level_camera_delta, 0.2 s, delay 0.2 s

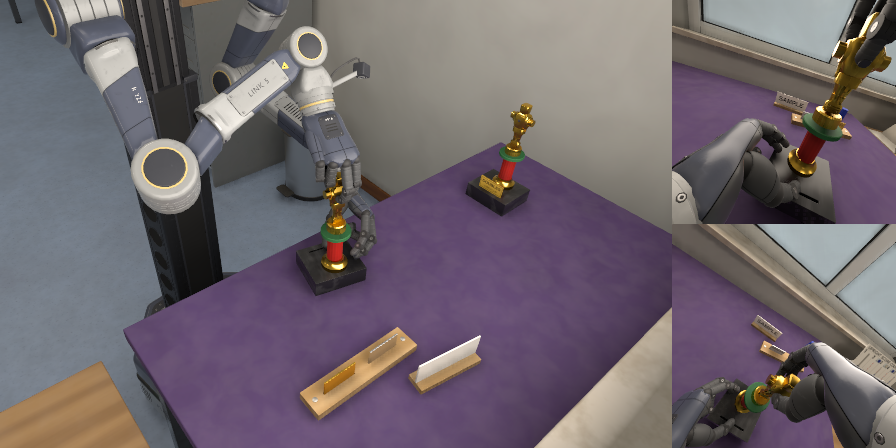R 30 555 744, 1 100 -1, 49 -1 -87, 21, tips 15 30 124, 23 66 125, 6 66 125, -10 42 56, -22 42 51. L 44 724 777, -33 56 -76, -87 12 47, 52, tips 15 -13 124, 24 -80 126, 7 -80 125, -10 -40 66, -21 -39 60. Base. Camera 774, 3 65 76, 100 -5 0

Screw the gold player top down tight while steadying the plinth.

R499500499501530501485t502526490i498486495m500485494r500501499l500500500 L500501500500500500502t496502500i500500500m500500500r500500500l500500500 B500500500
